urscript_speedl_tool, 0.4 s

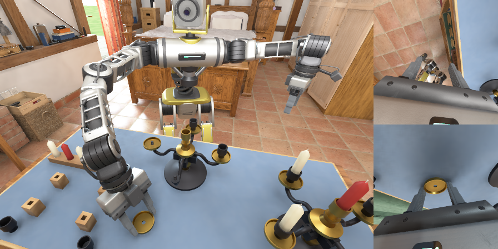R -107 459 218, 34 91 -23, 57 0 82, 53. L 395 323 569, 0 100 0, -67 0 -74, 67. Base. Camera 488, 1 59 81, 100 -1 0

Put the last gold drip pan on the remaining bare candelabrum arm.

speedl(in_tool([-0.053, 0.031, -0.113, -0.08, 0.00, -0.17]), a=5) # right
rq_move(154) # right
speedl(in_tool([0.000, 0.000, 0.000, 0.00, 0.00, 0.00]), a=5) # left
rq_move(100) # left
set_base([0.000, 0.000, 0.000])
